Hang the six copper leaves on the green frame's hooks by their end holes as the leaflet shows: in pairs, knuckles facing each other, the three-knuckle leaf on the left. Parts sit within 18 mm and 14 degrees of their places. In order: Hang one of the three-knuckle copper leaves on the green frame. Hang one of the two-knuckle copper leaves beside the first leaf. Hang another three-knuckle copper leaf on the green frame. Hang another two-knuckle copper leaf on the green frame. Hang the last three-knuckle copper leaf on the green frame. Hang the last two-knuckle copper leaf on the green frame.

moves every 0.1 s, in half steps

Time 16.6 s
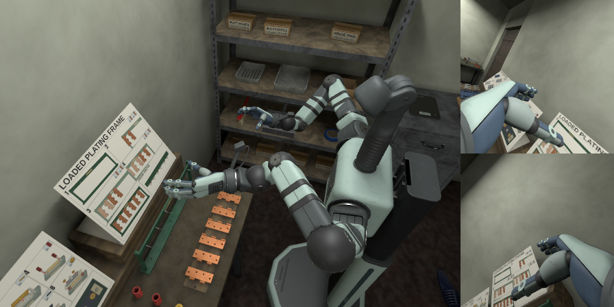C547 R524694476434483426435463566081t513490603i518589604m503590605r489590602e619686524 L472647367414510549550519584080t513510603i518411604m503411605r489410602e555640313

R503498499 L503498499
B499498496
B496494485
B492488469
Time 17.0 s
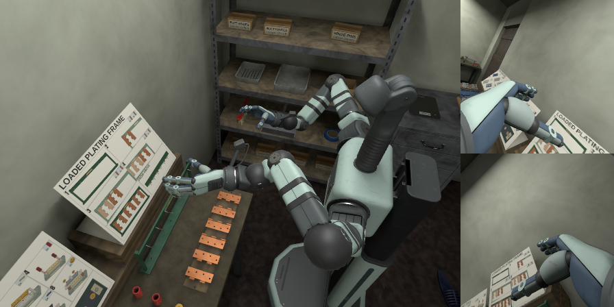C547 R527694479432483428437463568081t513490603i518589604m503590605r489590602e622686525 L472647372415510552553519583080t513510603i518411604m503411605r489410602e555640315

B488482455
B484477444
L510496507 B481474436
B480472429
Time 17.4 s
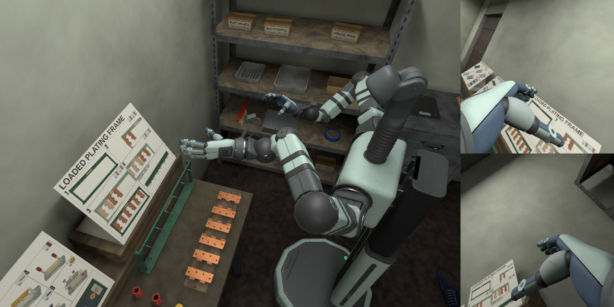C547 R555694502421483441450463578081t513490603i518589604m503590605r489590602e653687529 L482647407426510566567519572080t513510603i518411604m503411605r489410602e553640333

B480472427
B480473430
B482475437
B485478444
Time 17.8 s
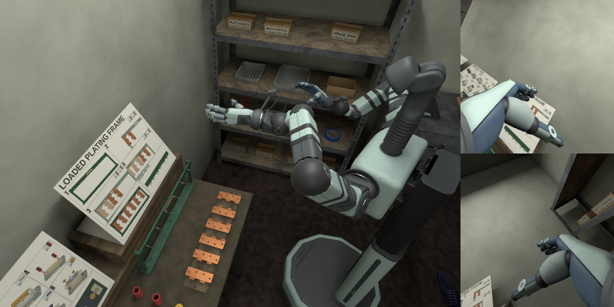C547 R590693521411482459467463587081t513490603i518589604m503590605r489590602e692686528 L499647443440510580580519557080t513510603i518411604m503411605r489410602e553640357

B488482456
B492488470
B496494486
hold
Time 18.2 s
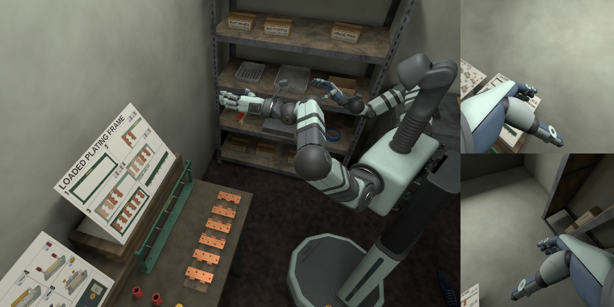C547 R604693527408482466474463589081t513490603i518589604m503590605r489590602e710686525 L508647455447510584584519551080t513510603i518411604m503411605r489410602e555640368

hold
hold
hold
hold
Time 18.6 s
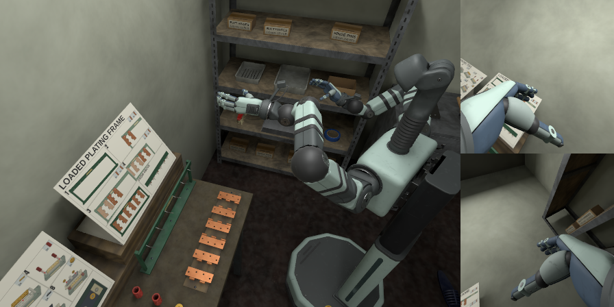C547 R603693526408483465474463589081t513490603i518589604m503590605r489590602e710686525 L507647455446510584584519551080t513510603i518411604m503411605r489410602e555640368

hold
hold
hold
hold
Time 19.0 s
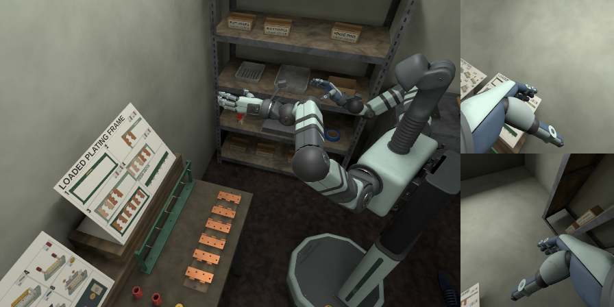C547 R603693526408483465474463589081t513490603i518589604m503590605r489590602e710686525 L507647455446510584584519551080t513510603i518411604m503411605r489410602e555640368

Li499500500m500508500r500503501
L503498497i497500500m500529494r500520500
Li496500500m501546476r501549484
Li496500500m502541464r502551462
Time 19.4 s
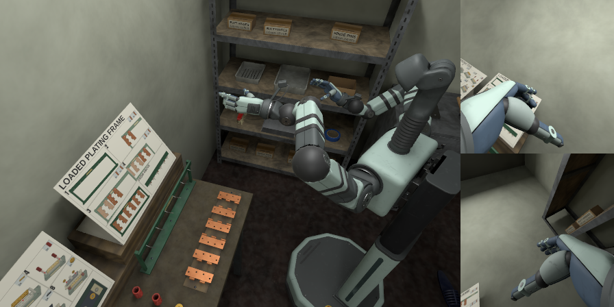C547 R603693526408483465474463589081t513490603i518589604m503590605r489590602e710686525 L507647455446510584584519551067t513510603i514411604m503450591r490447596e556640368

Lm502523468r502532458
Lm501507482
Lm500502493
Lm500500495r500500495
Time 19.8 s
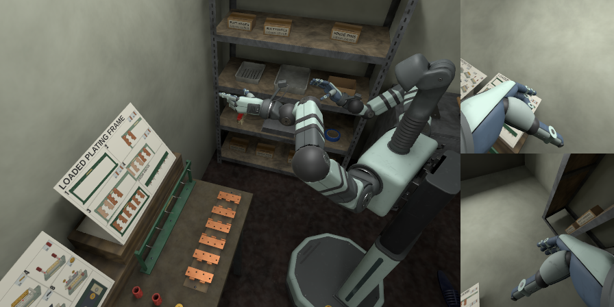C547 R603693526408483465474463589081t513490603i518589604m503590605r489590602e710686525 L507647455446510584584519551060t513511603i513412604m505463565r491467559e556640368

L499504497498500499500t500498501i500503501r500500496
L490518498494498493500t500495501i500506501m500500498
L478540496489494486500t500492500i500509497e504494511
L462568491483490479500t500490496i500510492e501494518
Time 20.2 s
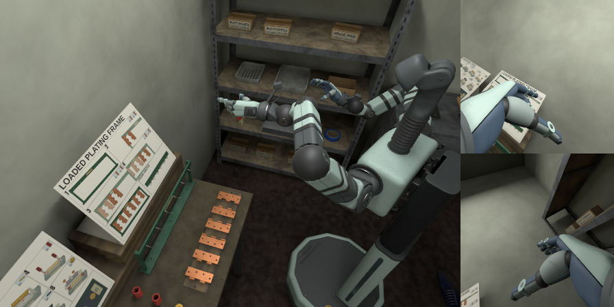C547 R603693526408483465474463589081t513490603i518589604m503590605r489590602e710686525 L503653454445519581583516553050t513506604i513422605m505463563r491467556e556639369

L454590485478486472500t500490494i500508489e494498522
L452600480475484469500e495498526
L455602473473484468500i500502494e495500526
L460600466475484469500t496506494i500502496e495500526
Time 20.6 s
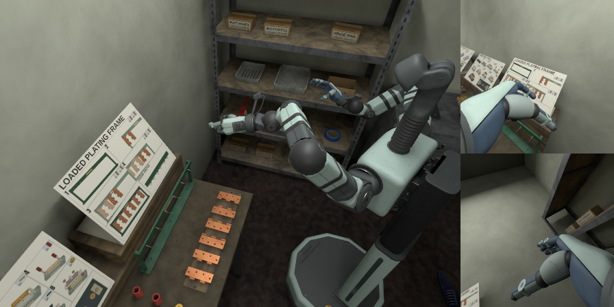C547 R603694526408483465474463589081t513490603i518589604m503590605r489590602e710686525 L493676450444546569580508560033t513491607i513429594m505463563r491467556e555639373

L463602461476484467500t499505490e487506527
L467598456476482467500t499502491e487506527
L471598449476482467500t499498493e487508529
L476596443477482468500t500499499i500501500
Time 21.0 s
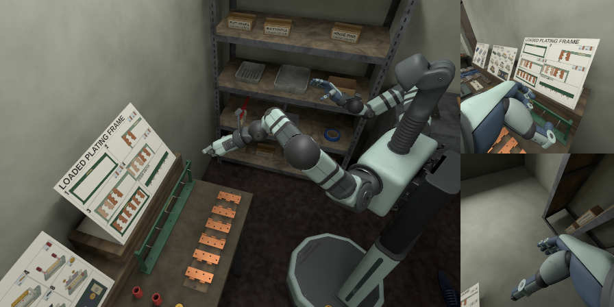C547 R603693526408483465474463589081t513490603i518589604m503590605r489590602e710686525 L486699439450570552573501569034t513493594i513430592m505463563r491467556e552640379

L480594438477482468500t500496500i500504499m500500499r500500499e478518523
L483594433477480468500t500499498i499500500m501500500e483514527
L486588430479478468500t500499500i500501500e481520527
L492586426480478467500t500500497i500498500e477526520
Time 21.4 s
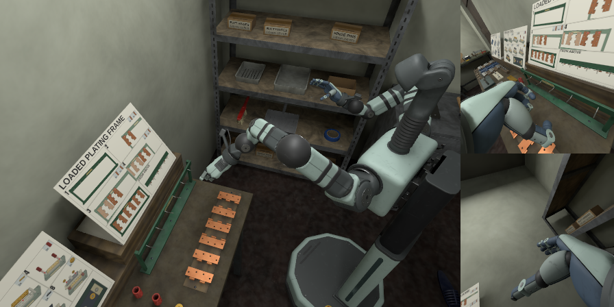C547 R603694526408483465474463589081t513490603i518589604m503590605r489590602e710686525 L483720424463587532561496579032t513492594i513431592m506463562r491467555e548644383

L495584421480478467500r500500501e480522524
L496582417481478469500m499500500e478526525
L501580417482478472500
L504580416482478472500
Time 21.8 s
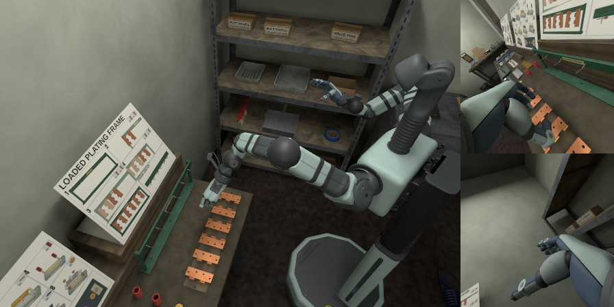C547 R603694526408483465474463589081t513490603i518589604m503590605r489590602e710687525 L483738406480597515546496589032t513491592i513430592m505463562r491467556e543650387

L505584417483478475500
L507590422486480478500
L509594432489484482500
L511594448491488487500
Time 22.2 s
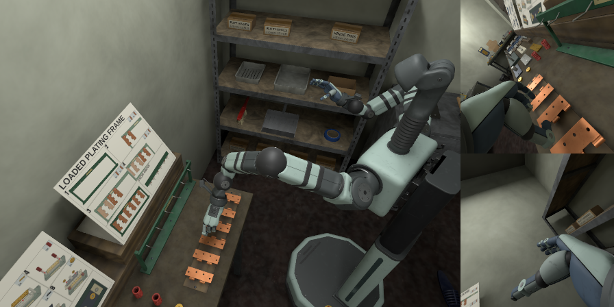C547 R603693526408483465474463589081t513490603i518589604m503590605r489590602e710687525 L484758390495600503533499594032t513491592i513430592m505463562r491467556e536662389

L512582464494492493500
L511558481
L508530493
L506510496
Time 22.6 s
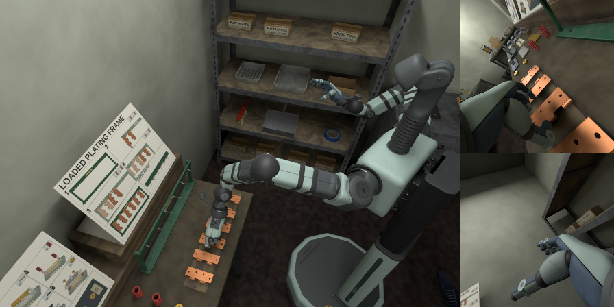C547 R603693526408483465474463589081t513490603i518589604m503590605r489590602e710687525 L486769386497600501531500595032t513491592i513430592m505463562r491467556e532670390

hold
hold
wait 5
L499506497500498500500
L496514498
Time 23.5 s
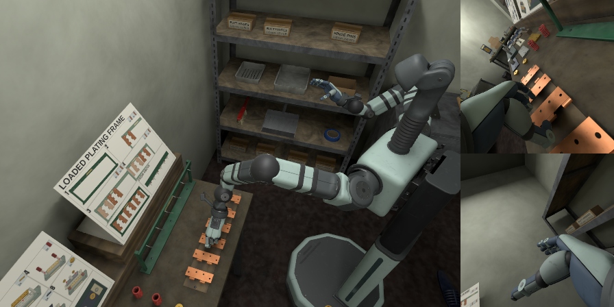C547 R603693526408483465474463589081t513490603i518589604m503590605r489590602e710687525 L486770386497600501530500595032t513491592i513430592m505463562r491467556e532671390

L498520499
L499522497
L501520498
L503514499
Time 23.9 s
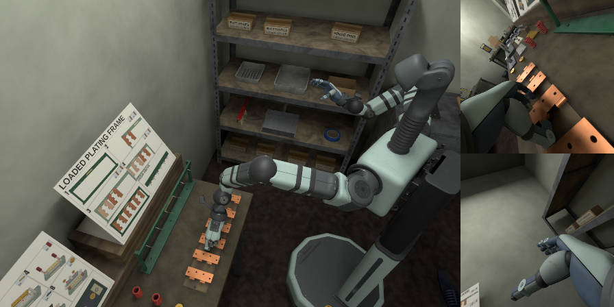C547 R603693526408483465474463589081t513490603i518589604m503590605r489590602e710687525 L485775386497600501530500595032t513491592i513430592m505463562r491467556e531675392

L501506498501500503500
L501500498
hold
hold
Lt500499499i500502500
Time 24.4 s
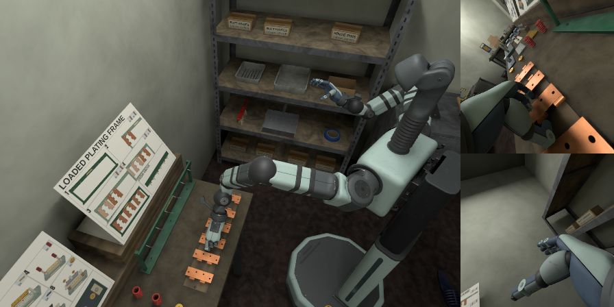C547 R603693526408483465474463589081t513490603i518589604m503590605r489590602e710687525 L485775386496600501530500595032t513491592i513430592m505463562r491467556e531675392

Lt500495499i500505500
hold
Li500504500
Lt501496500i501505500
Lt501496500i501505500
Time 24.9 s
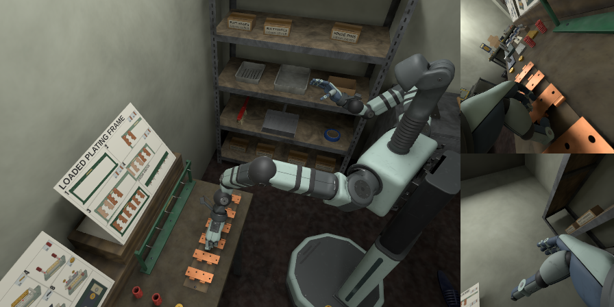C547 R603693526408483465474463589081t513490603i518589604m503590605r489590602e710687525 L485775386496600501530500595024t513486591i513436592m505463562r491467556e531675392

Lt500500499i500501499
Lt500497499i501504498m500500499r500500498
Lm500500497
Li500504499r500500497
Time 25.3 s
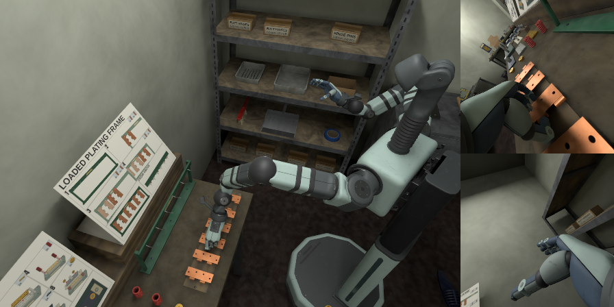C547 R603693526408483465474463589081t513490603i518589604m503590605r489590602e710687525 L485775386496600501530500595023t513486591i514437591m505463561r491467554e531675392

Lt500496499m500500497
Lt500495499i500506499m500500497r500500498
Lt500494499i501507499r500500498
Lt500493498i501508498m500500497r500500498
hold
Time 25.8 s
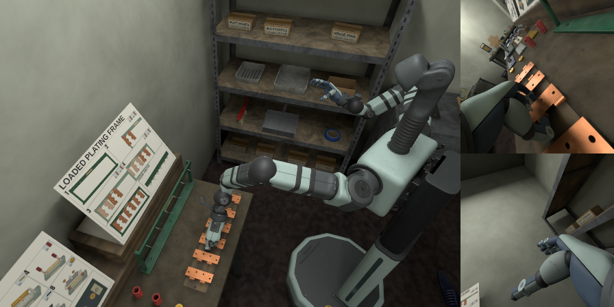C547 R603693526408483465474463589081t513490603i518589604m503590605r489590602e710687525 L485775386496600501530500595023t513486591i513437592m505463557r491466551e531675392

L501496498t500492498i501509497m501500498r500499498
L501490498m501500498r500499498
L500472496500500504500
L495450491499500513500m500499498r500499498
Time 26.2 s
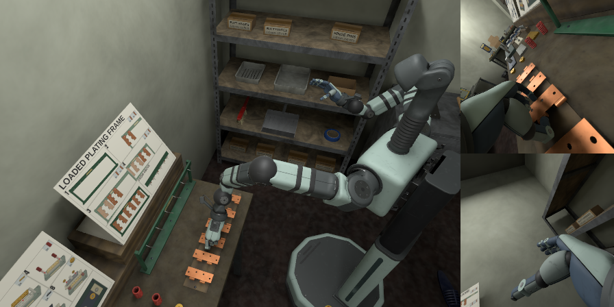C547 R603694526408483465473463589081t513490603i518589604m503590605r489590602e710687525 L485773386495600501530500595023t513486591i513437592m506463554r491466549e531673391

L488432479499498530500
L474426466500496557500
L461434456505496575500
L451446449509500581500
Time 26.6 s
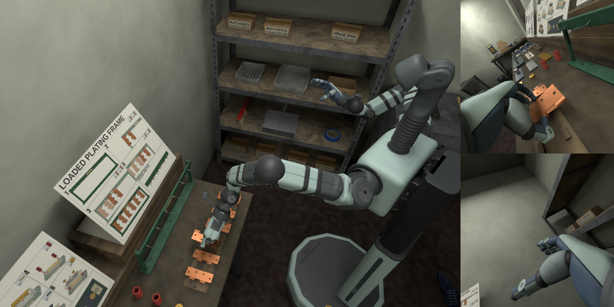C547 R603693526408483465474463589081t513490603i518589604m503590605r489590602e710687525 L478758379458591502526510596024t513486591i513437592m506462553r491465548e534665383

L442460445513502581500e494518460
L433474445519506579500
L425486443523510579500
L420492445526516578500
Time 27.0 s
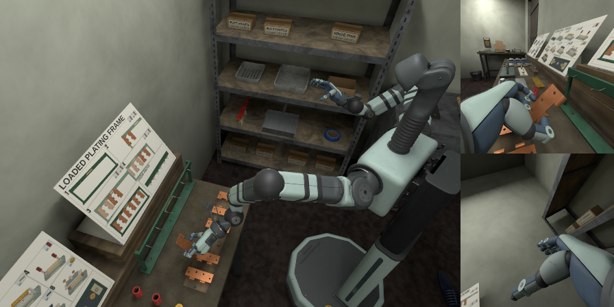C547 R603693526408483465474463589081t513490603i518589604m503590605r489590602e710686525 L462750368415551514523511597024t513486591i513437592m506462553r491465548e533671374

L418498453524518568500e482570496
L419504465522516558500e483578514
L433506482515514540500e485574519
L459504494507508519500
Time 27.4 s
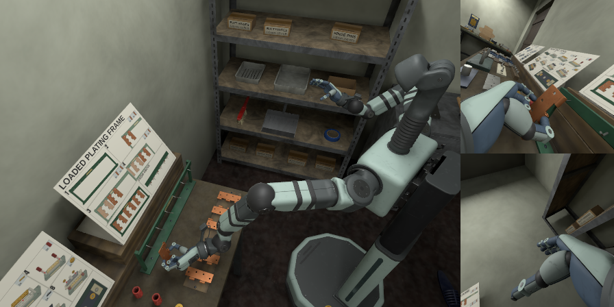C547 R603693526408483465473463589081t513490603i518589604m503590605r489590602e710686525 L445750361405509530531508595023t513486591i513437592m506462553r491465548e529686374

L481502502
hold
hold
hold
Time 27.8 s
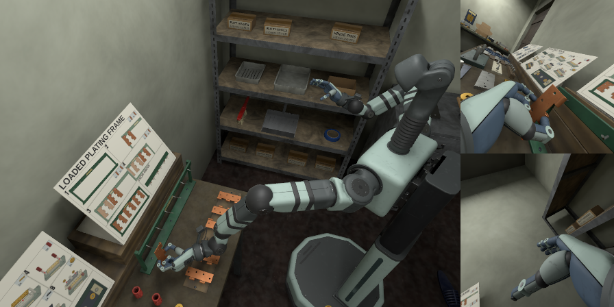C547 R603693526408483465474463589081t513490603i518589604m503590605r489590602e710687525 L443750361405507531532508595023t513486591i513437592m506462553r491465548e529689375

hold
L497496503
L492494503
L492494503
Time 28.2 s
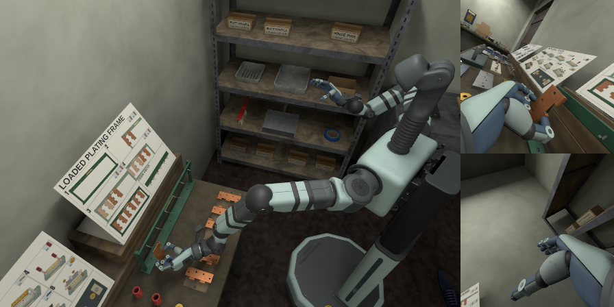C547 R603693526408483465474463589081t513490603i518589604m503590605r489590602e710687525 L442750362405507531532508594023t513486591i513437592m506462553r491465548e529689376

L494498504
L495500502
L496500500
L493498501
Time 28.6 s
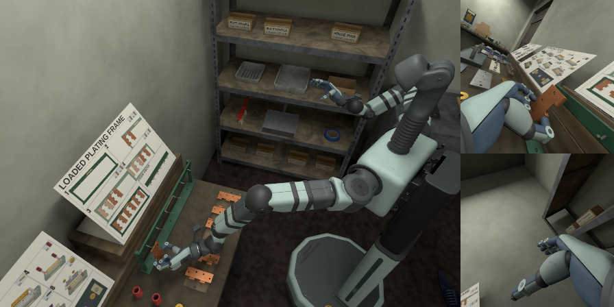C547 R603693526408483465473463589081t513490603i518589604m503590605r489590602e710687525 L440750362405507531532508594023t513486591i513437592m506462553r491465548e529690376

L489500504501500503500
L484502506502498505500
L480504506504498506500
L477504507505498509500
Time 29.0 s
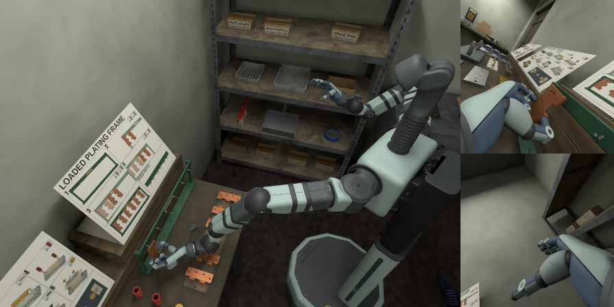C547 R603693526408483465473463589081t513490603i518589604m503590605r489590602e710687525 L435751364405503531531507595023t513486591i513437592m506462553r491465548e528695377

L477504507503498508500
L488502503
L497498501502500501500
hold
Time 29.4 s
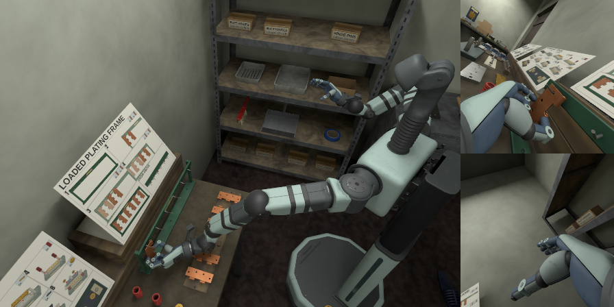C547 R603693526408483465474463589081t513490603i518589604m503590605r489590602e710687525 L433751365405500530530507595023t513486591i513437592m506462553r491465548e528700378

hold
Lt501494498i501507498r500499499
Lt500498500i500502500r500499500
Lt500501500i500499500r500501500
L503498499r500501501
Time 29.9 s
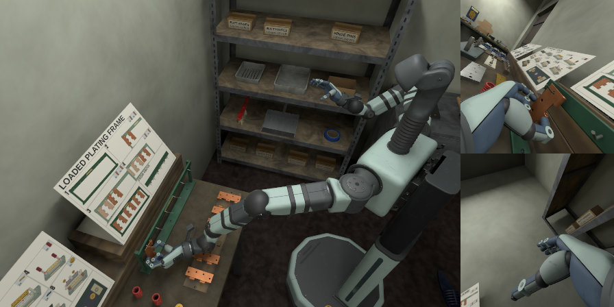C547 R603693526408483465474463589081t513490603i518589604m503590605r489590602e710687525 L433751365405500530530507595024t513486591i513436592m506462553r491464547e528700378

Lt499501500i500499500
Lt499502500i499497500m500500501r500500501
Lt500505501i499494500m500501504r500501503
Lt500507504i499492503m500502506r500501505
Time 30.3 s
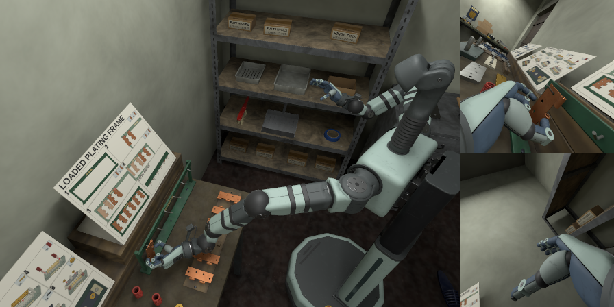C547 R603693526408483465474463589081t513490603i518589604m503590605r489590602e710687525 L433752365405500530530506595028t512489591i513433592m506462554r491465549e528699378

Lt501505503m500501506r500501505
Lm500500505r500500504
Lr500500503
hold
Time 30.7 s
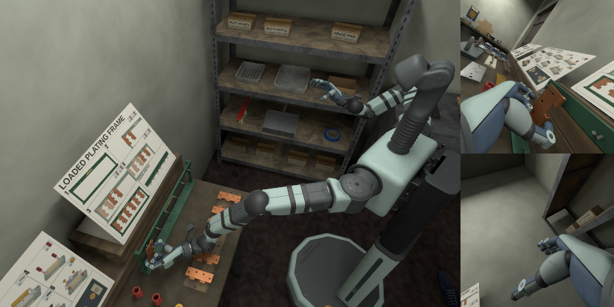C547 R603693526408483465474463589081t513490603i518589604m503590605r489590602e710687525 L433752365405500530530506595035t513494594i512427595m506464561r491466554e528699378

Lm500500501
hold
L504498500
L510498498
